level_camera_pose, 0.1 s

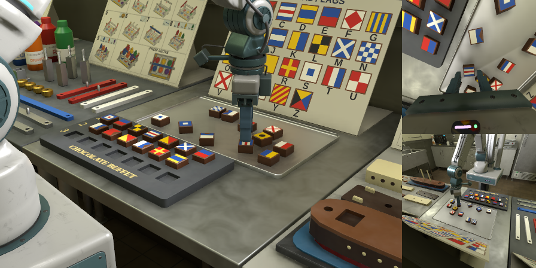R 84 376 862, 1 100 0, 16 0 99, 38. Camera 423, -1 41 91, 100 2 0
R521594466501600500516500599038

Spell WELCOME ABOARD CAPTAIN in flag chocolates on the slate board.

R521594465500600500516500599038
